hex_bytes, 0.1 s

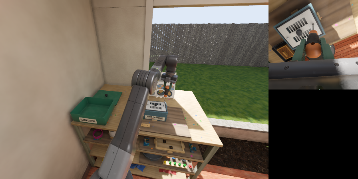R 264 427 716, -1 100 -1, 84 0 -54, 31. Camera 1577, 0 52 86, 100 0 0

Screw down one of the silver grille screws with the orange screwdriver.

7F58068007F4809AE8CE5
